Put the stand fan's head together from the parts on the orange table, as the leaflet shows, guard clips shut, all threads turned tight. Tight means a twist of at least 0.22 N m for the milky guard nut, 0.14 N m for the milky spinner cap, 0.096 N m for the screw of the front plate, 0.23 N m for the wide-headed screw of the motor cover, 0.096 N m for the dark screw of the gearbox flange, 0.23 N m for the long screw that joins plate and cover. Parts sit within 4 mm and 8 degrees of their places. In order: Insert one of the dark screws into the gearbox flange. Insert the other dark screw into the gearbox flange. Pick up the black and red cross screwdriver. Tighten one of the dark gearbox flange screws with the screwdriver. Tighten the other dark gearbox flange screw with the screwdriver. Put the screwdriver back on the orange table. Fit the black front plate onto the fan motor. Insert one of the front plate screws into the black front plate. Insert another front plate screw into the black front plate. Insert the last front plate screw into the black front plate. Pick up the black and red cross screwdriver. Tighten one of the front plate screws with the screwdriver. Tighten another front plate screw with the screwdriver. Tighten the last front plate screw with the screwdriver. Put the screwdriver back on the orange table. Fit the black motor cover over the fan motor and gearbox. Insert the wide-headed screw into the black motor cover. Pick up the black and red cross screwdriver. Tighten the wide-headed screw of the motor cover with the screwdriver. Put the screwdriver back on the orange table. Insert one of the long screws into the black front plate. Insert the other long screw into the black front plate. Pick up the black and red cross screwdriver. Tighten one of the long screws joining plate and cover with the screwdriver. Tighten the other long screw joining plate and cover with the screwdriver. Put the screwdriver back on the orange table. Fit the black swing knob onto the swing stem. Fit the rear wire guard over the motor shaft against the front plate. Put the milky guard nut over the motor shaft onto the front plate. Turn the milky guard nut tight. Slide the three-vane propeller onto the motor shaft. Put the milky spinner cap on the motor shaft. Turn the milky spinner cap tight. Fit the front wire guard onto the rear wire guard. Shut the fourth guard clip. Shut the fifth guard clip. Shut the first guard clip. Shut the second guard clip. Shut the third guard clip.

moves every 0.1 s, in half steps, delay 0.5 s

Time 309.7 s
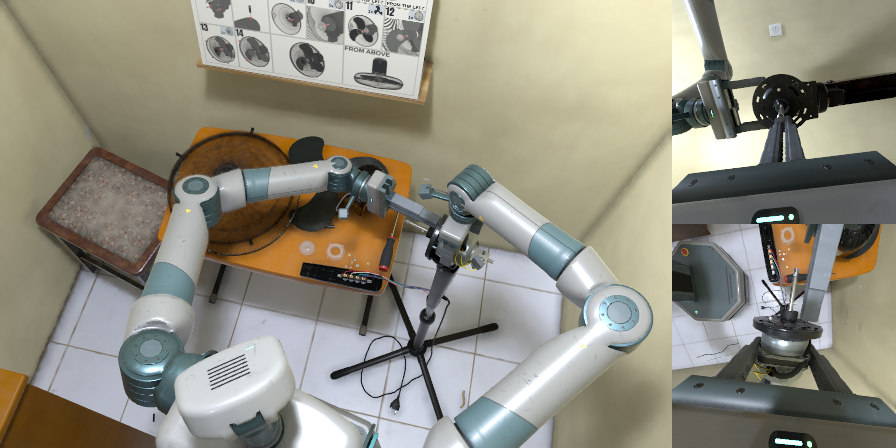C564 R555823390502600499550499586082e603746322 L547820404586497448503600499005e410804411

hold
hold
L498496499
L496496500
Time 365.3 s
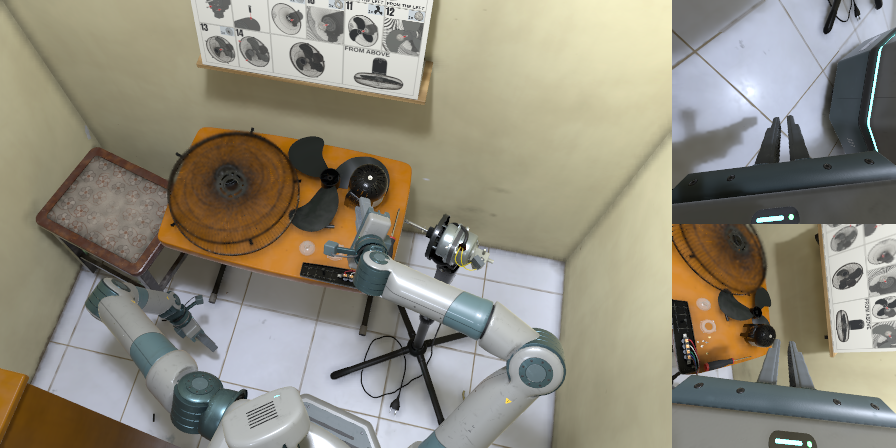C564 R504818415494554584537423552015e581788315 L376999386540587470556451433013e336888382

R501522498e498528503 L500522500e496526500
R501514498e498518503 Le500516500
L500506500
hold
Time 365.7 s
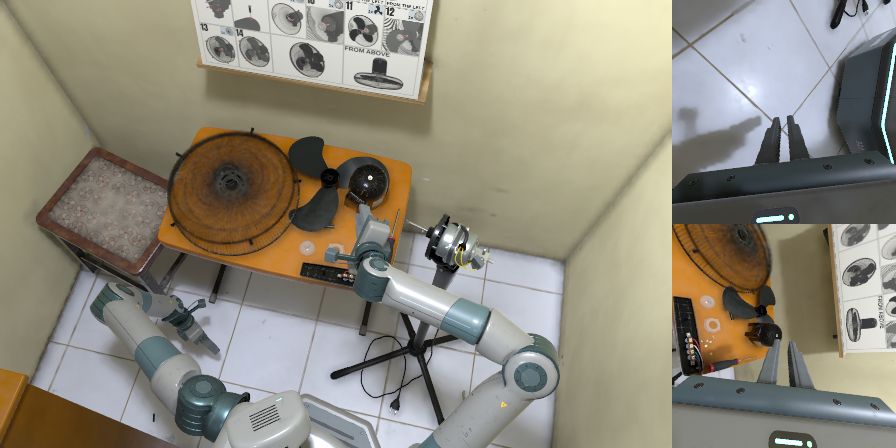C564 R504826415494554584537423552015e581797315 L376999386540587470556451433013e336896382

hold
hold
L500502500
R502510497e498514503 L500510500e502514501
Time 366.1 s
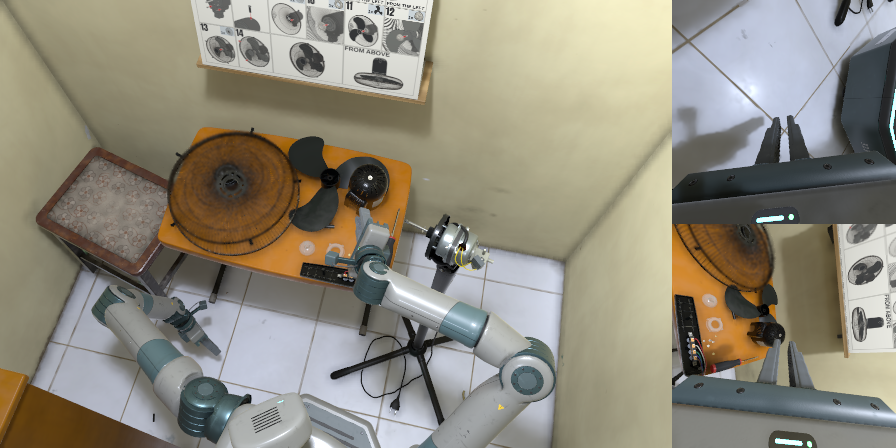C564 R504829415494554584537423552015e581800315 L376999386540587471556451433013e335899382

R502528497e498530503 L500528500e502530501
R501546498e500548504 L498546499e502548501
R501558498e500558504 L500556500e503560502
R501558498e498560503 L500556500e502560501
R499546497e499552502 L500546500e500550500
R500528496e497534501 L500528500e498532499
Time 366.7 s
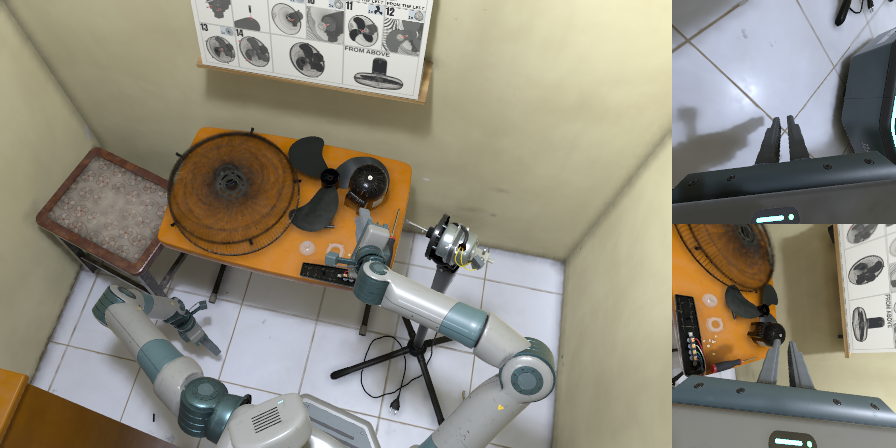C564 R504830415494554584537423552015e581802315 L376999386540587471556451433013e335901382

hold
hold
R501500498
hold
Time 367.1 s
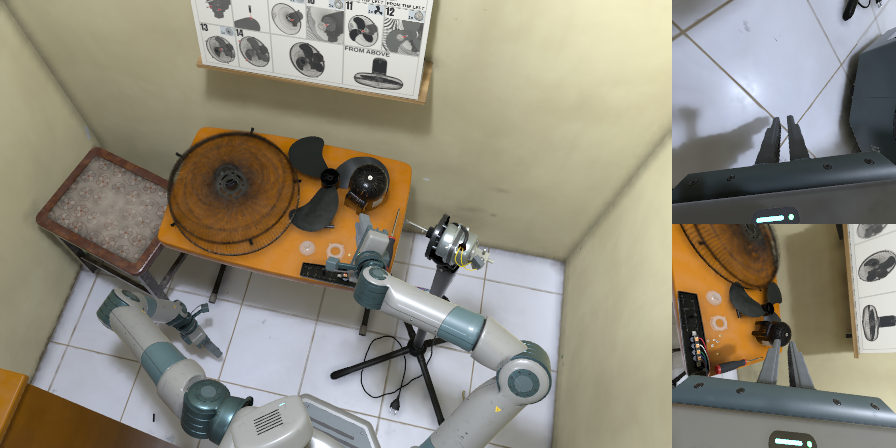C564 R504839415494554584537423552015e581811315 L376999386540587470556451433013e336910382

hold
hold
L496490540511522502500e506500506
L494484581520544503500e517496518
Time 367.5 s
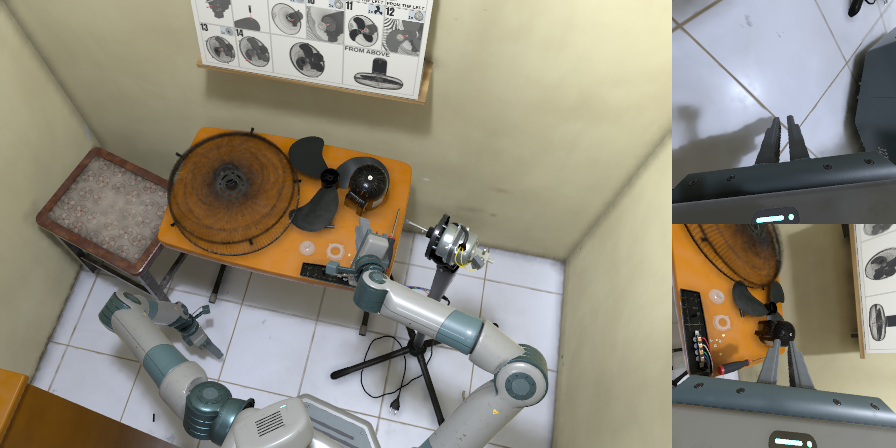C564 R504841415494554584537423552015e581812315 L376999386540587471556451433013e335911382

L492482618527558505500e534492536
L491486631530560509500
L494494638529554514500
L496500639530546516500e555508544
L501508642528536520500e564520545
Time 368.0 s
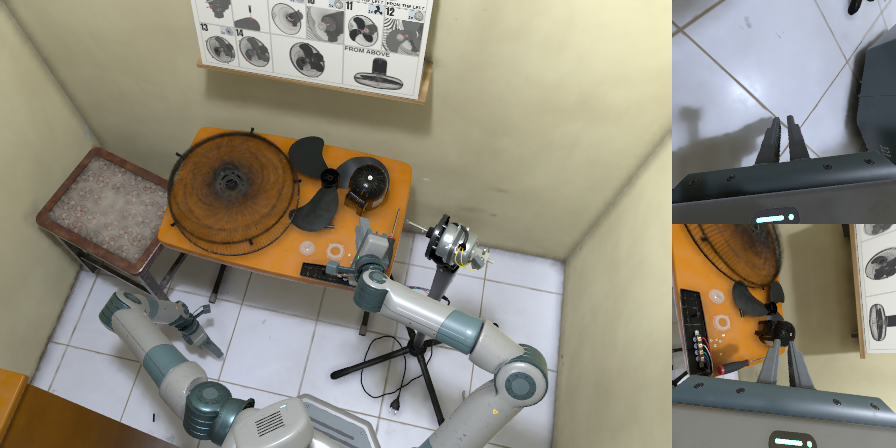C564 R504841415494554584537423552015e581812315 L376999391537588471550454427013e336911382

L504516641527524521500
L506522641527514524500
L509526640527506524500
L512528639529500525500
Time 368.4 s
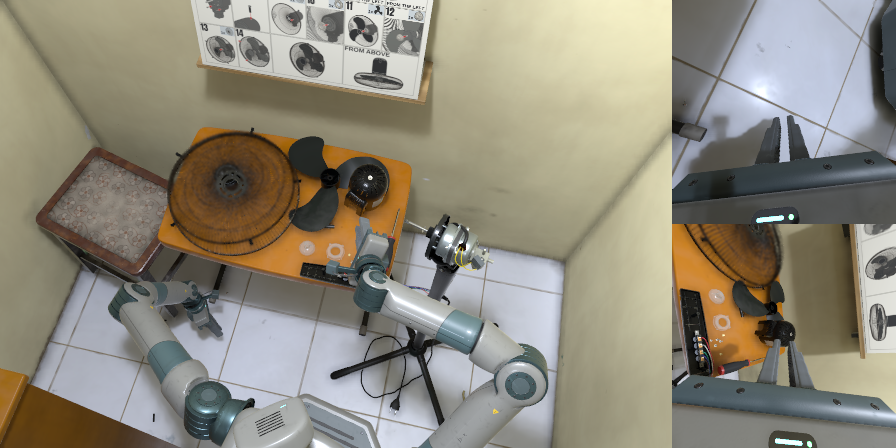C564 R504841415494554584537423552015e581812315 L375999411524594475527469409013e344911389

L513528633528496522500e591552528
L512520597523494517500e568542516
Le538528507
L502504520
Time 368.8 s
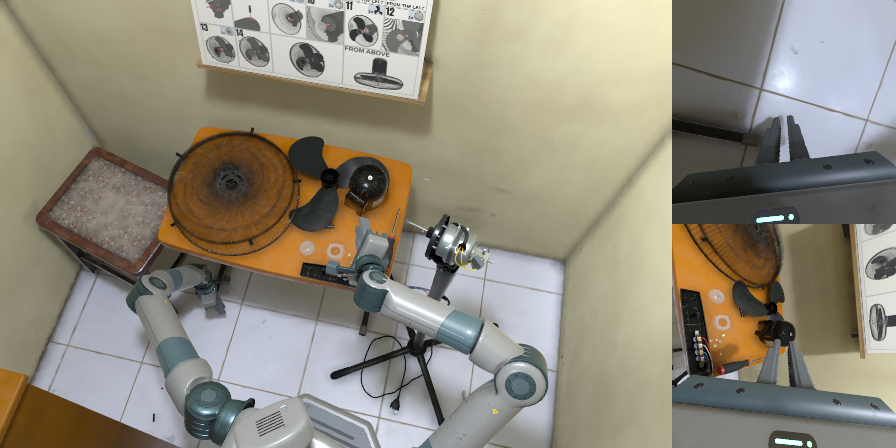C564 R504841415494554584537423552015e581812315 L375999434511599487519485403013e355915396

hold
L501498503502500501500
hold
hold
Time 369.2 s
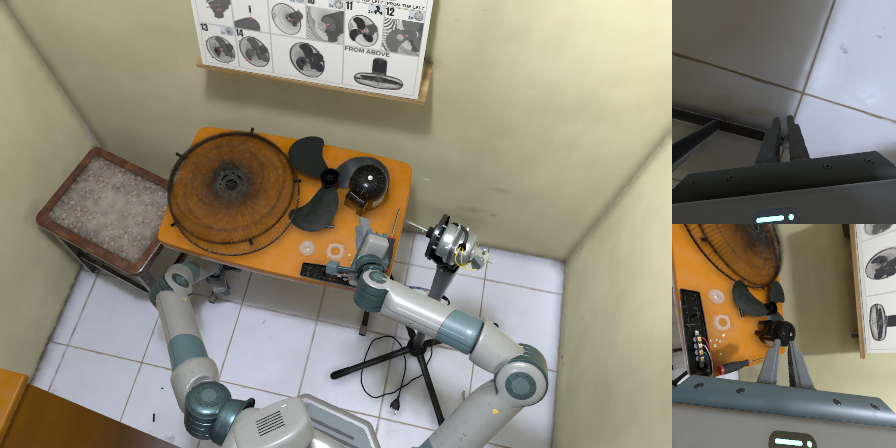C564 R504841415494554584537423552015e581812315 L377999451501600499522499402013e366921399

hold
hold
hold
L500498500
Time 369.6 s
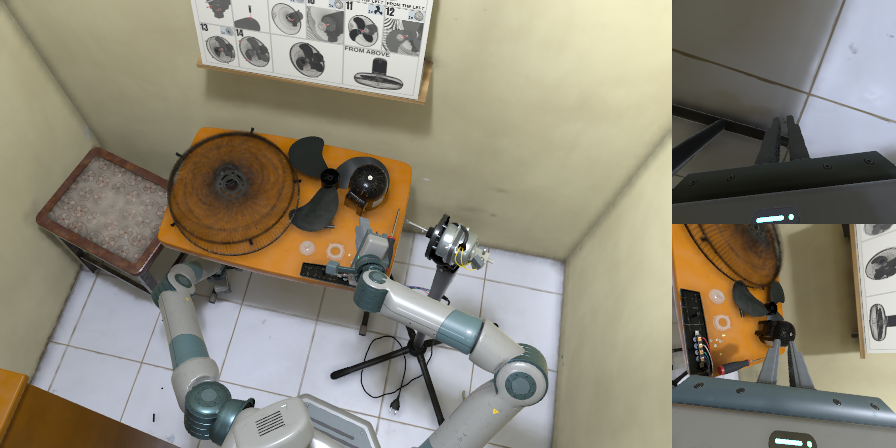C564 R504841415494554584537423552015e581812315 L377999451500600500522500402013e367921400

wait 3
L500516500500492500500
L501534503500484500500
L502548501499480502500
L500548500499482502500
L500540500
L500530500
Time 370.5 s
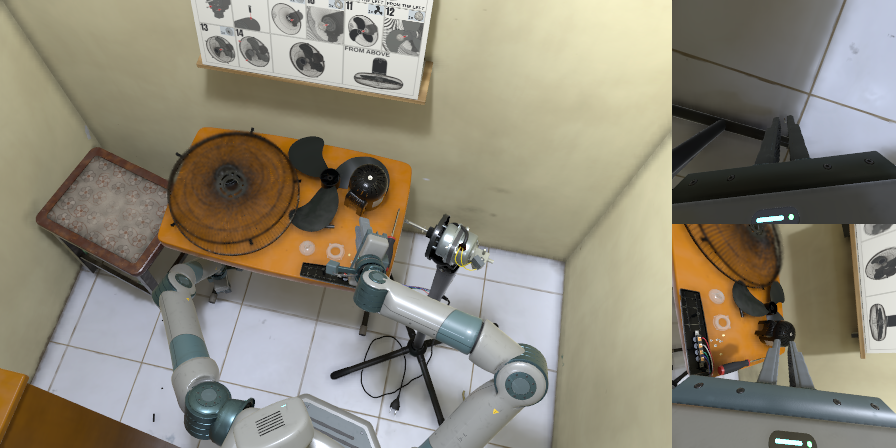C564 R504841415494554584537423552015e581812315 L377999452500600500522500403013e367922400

L500518500
L501508498502498501500
hold
hold
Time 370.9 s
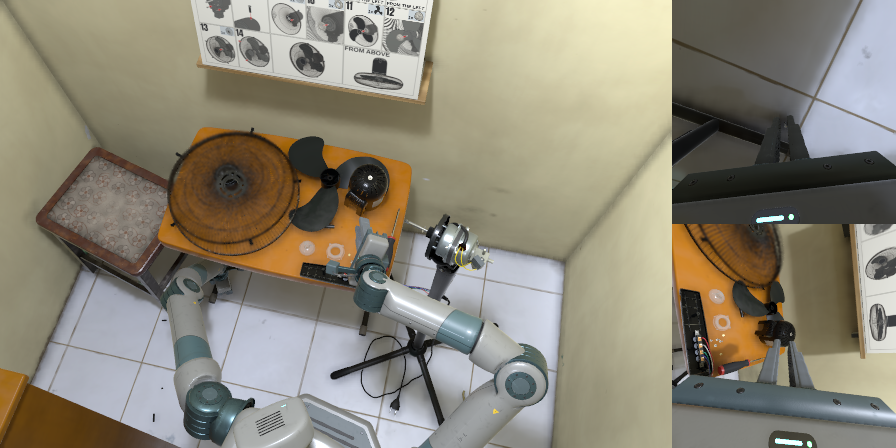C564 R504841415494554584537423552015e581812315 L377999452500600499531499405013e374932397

hold
L501504498500500500500
hold
hold
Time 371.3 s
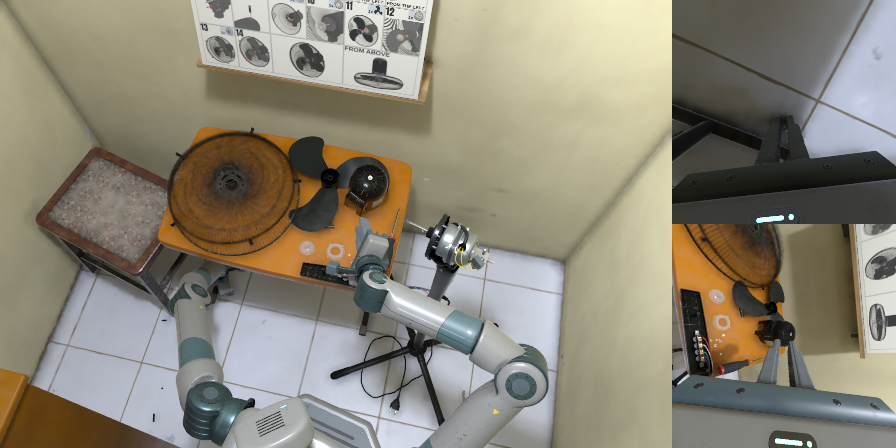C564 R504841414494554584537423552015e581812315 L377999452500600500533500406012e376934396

hold
L501500498
L501498498
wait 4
L500498500500500500497
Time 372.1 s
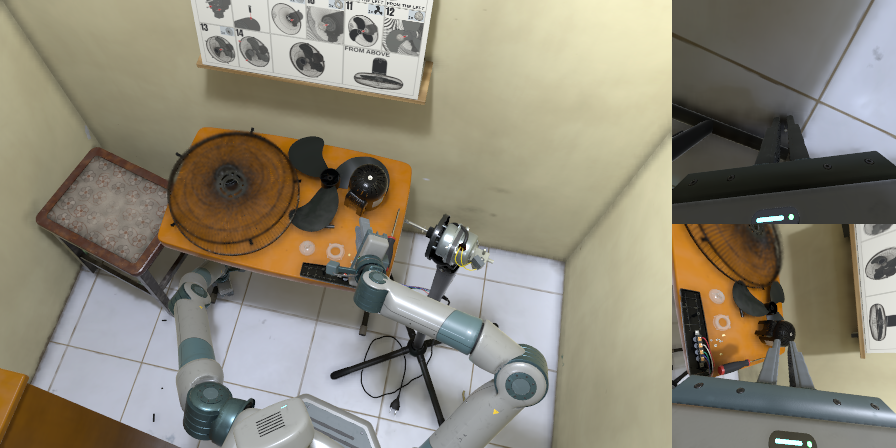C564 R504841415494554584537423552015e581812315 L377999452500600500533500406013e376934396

hold
L501498498500500500497
hold
L501498498500500500497
hold
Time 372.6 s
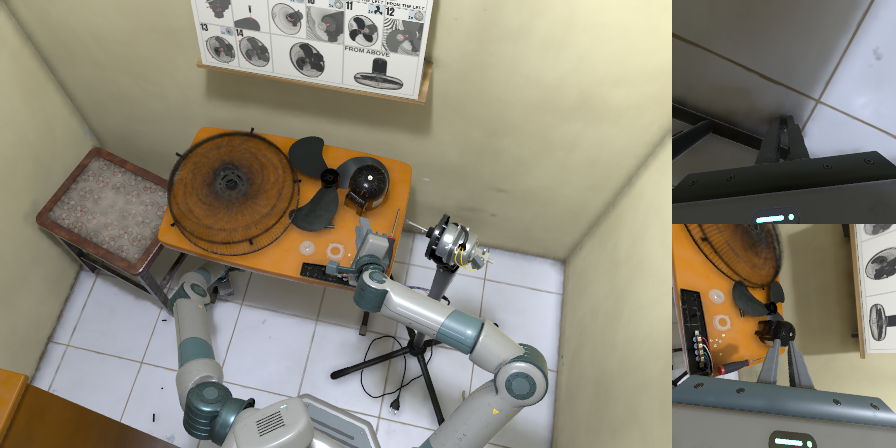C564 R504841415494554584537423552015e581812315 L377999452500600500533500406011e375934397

hold
hold
hold
hold
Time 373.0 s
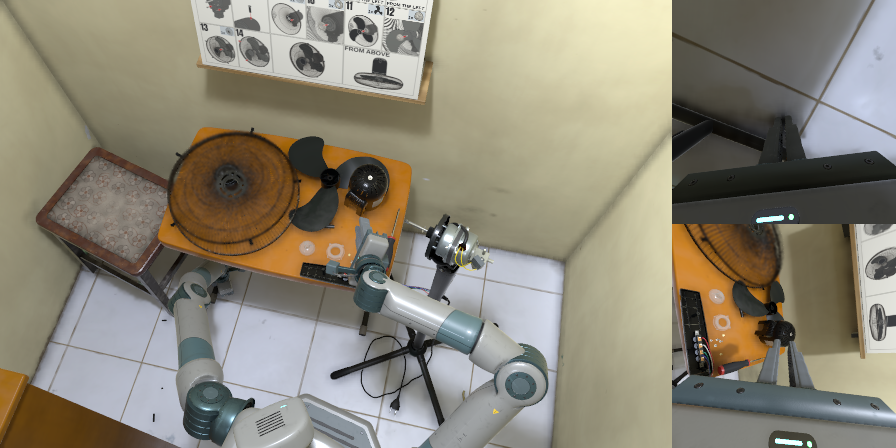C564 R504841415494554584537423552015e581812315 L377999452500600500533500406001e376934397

L500476500
L500456500
L500438500
L498434499
L499450497
hold
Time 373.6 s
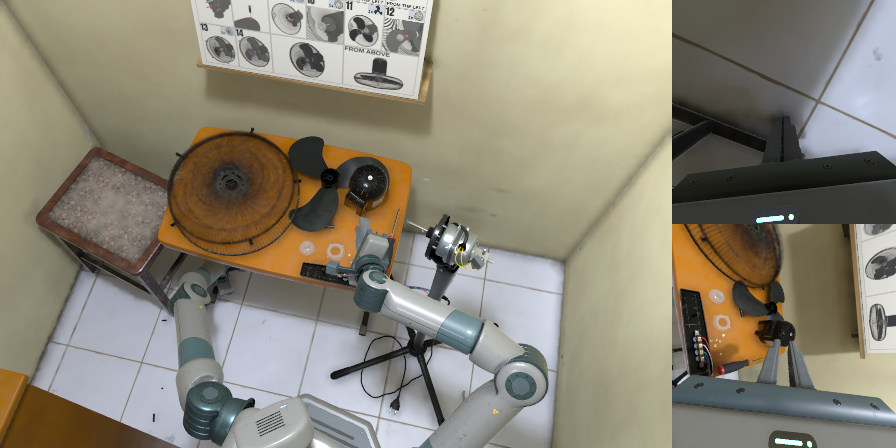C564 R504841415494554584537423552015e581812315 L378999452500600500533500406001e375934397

hold
hold
hold
hold
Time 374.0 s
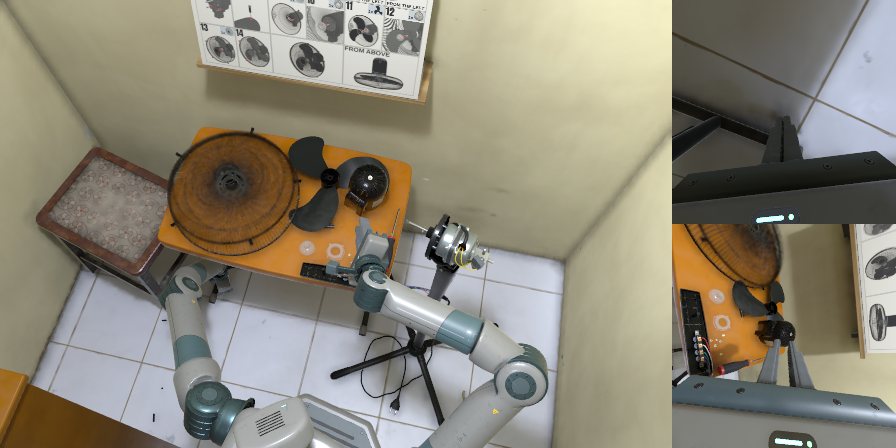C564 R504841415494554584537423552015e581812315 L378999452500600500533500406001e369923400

L500496448490492489500
L499494396482482479500
L495492353475476472500
L497490338472472469500
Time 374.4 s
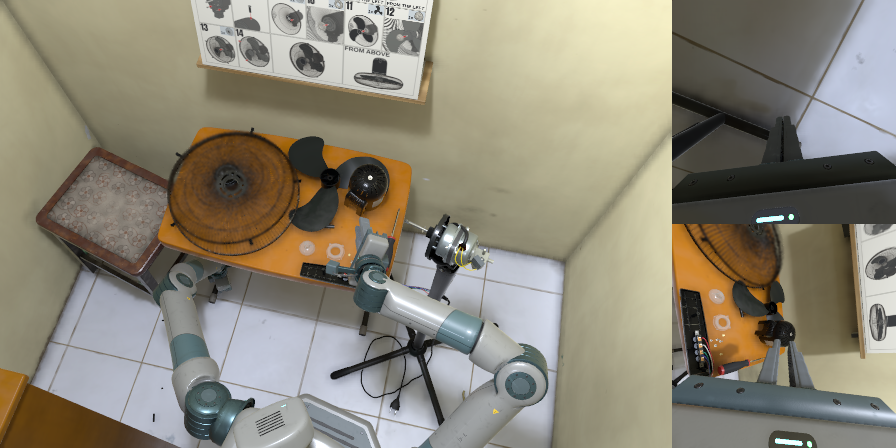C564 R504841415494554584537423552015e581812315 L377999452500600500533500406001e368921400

L499488332470472469500
L499484332471472470500
L499480332472472473500
L497478331473472476500
L498478334472472478500
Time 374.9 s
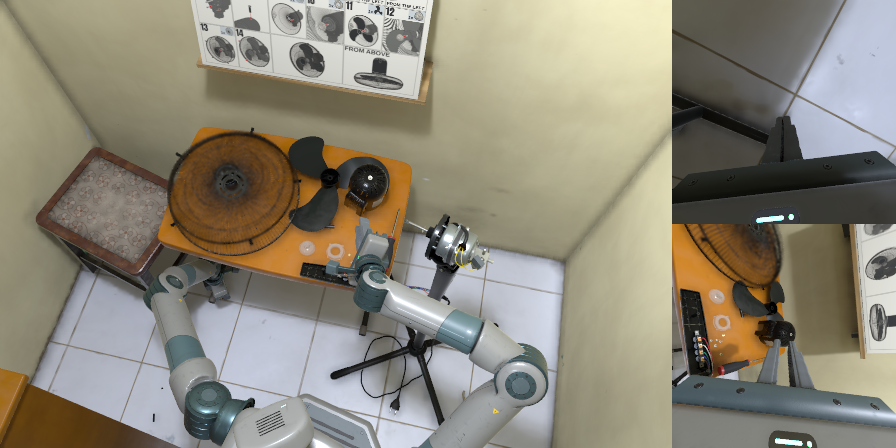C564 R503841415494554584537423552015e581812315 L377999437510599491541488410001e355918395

L497478342472474480500
L498482386480480487500
L499488433
hold
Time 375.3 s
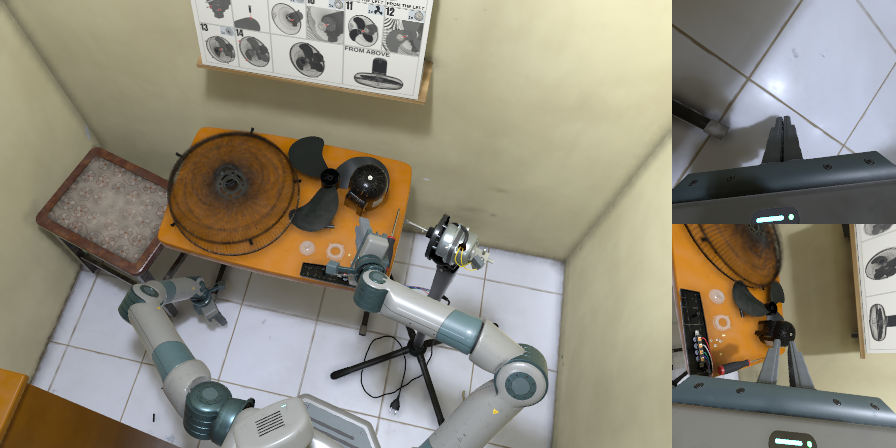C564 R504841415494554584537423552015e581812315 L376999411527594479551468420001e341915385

hold
L499498497498500499500
hold
hold
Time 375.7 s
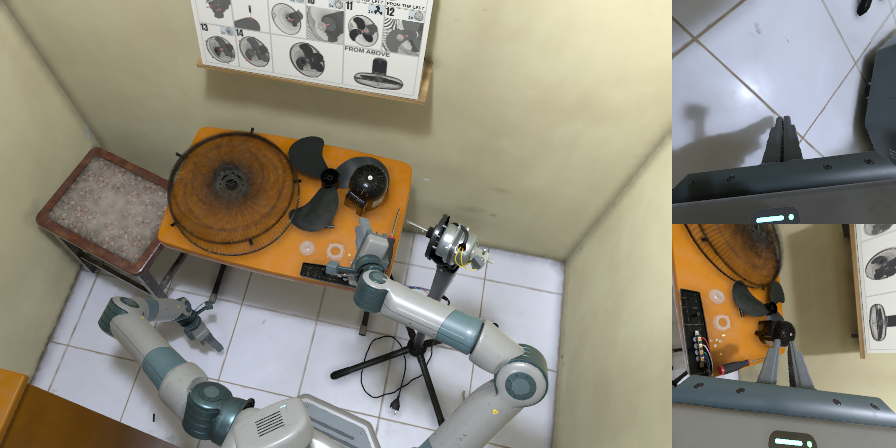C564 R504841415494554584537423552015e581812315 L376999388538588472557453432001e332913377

L500496500
R502494497 L500494500
R502488497e498492503 L500488500e502490504
R501480498e498484503 L500480500e502482504
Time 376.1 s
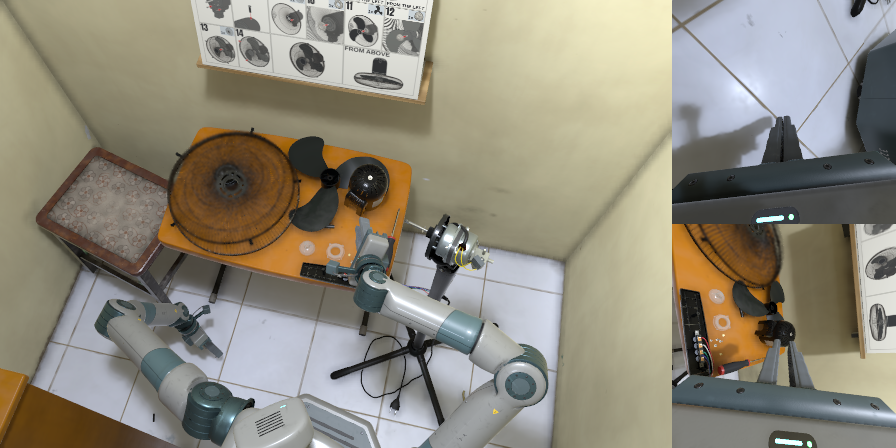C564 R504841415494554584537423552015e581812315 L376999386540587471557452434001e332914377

R501472498e500474504 L500470500e503474502
R499464497e500466504 L501462498e502466501
R499456497e500456504 L500454500e502458501
R502446497e498450503 L500446500e502450501
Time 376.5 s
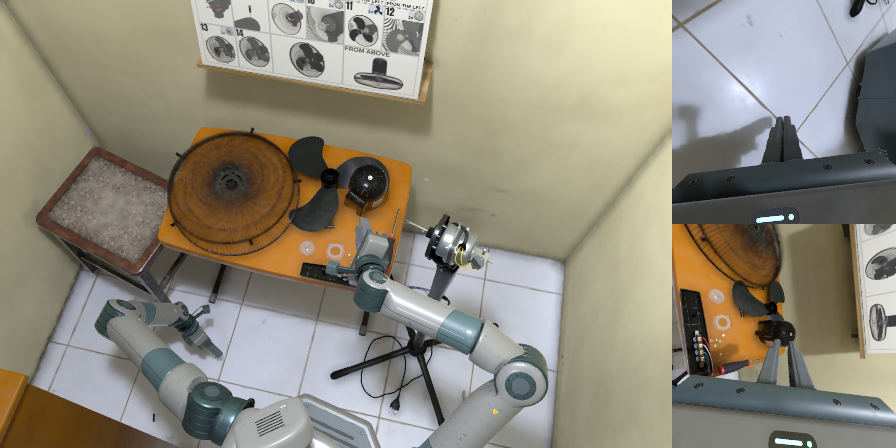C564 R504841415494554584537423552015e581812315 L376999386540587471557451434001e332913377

R502438497e499444502 L500438500e500442500
R502430497e497440501 L500430500e497436501
R501428498e497440501 L500428500e496434500
R501434498e496442502 L501434498e498440499
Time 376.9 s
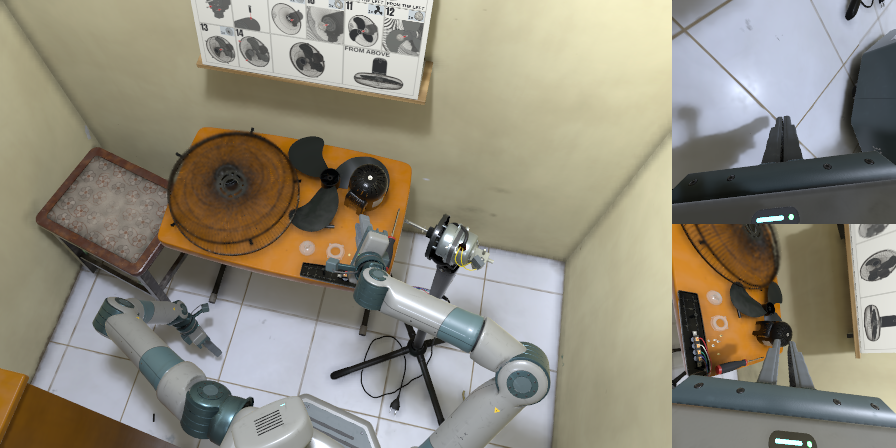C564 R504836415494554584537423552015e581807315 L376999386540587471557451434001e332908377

R499438497e498444503 L501438498e500442500
R499440497e498444503 L501440498e502444501
R500440496e498444503 L500440500e502444501
R502444497e498444503 L500442500e502446501
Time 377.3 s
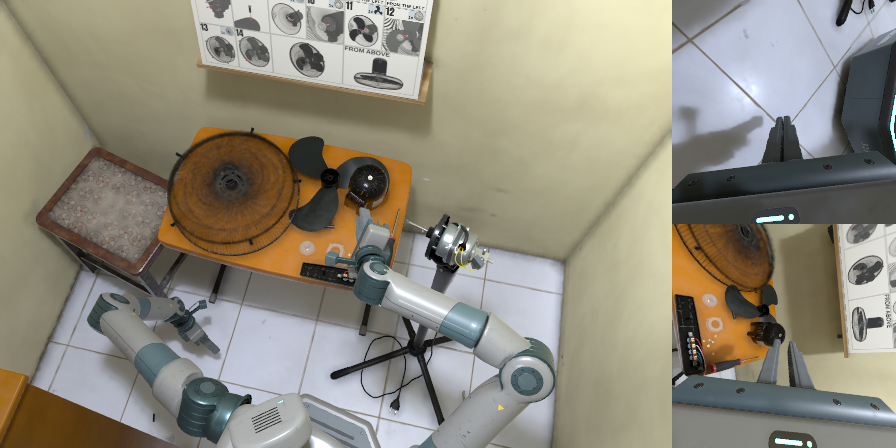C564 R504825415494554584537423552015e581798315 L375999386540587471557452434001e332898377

R502442497e499444502 L500442500e502446501
R501444498e498446503 L501444498e502448501
R501444498e498446503 L503444499e502448501
R501446498e500448504 L501444498e502448501
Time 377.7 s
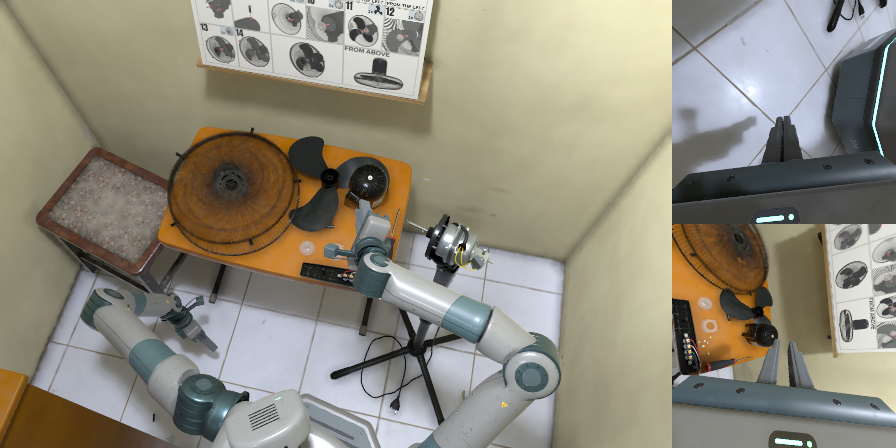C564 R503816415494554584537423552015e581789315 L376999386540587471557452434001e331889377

R502442497e498446503 L500440500e502446501
R502442497e498446503 L500440500e502444501
R500440496e498446503 L500442500e502446501
R500442496e498446503 L500442500e502446501
